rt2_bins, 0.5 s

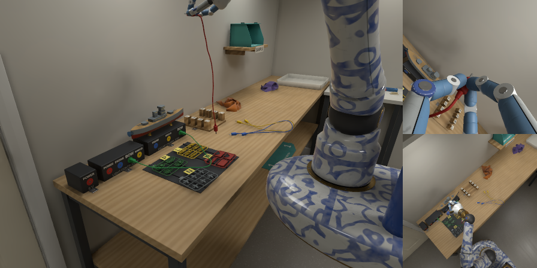R 568 -59 549, 91 0 -41, 20 -87 45, 4, tips 0 -14 146, 3 1 145, -12 8 146. Base. Camera 49 671 514, 51 -76 -41, -83 -55 0

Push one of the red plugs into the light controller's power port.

0 128 128 128 128 128 128 255 128 128 128 128 128 128 128 128 128 128 128 128
